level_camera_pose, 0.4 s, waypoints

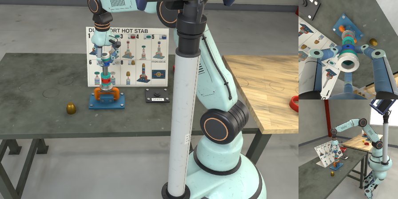R -158 612 965, 0 100 0, -96 0 -29, 34, tips 0 -25 146, 22 13 146, -22 12 146. Base. Camera 849, 4 65 76, 100 -6 0
R461653491500600500404500471034t500500500i500500500m500500500 B500500500

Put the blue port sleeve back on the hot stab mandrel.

R461663491500600500404500471019t500523489i473484483m528482482
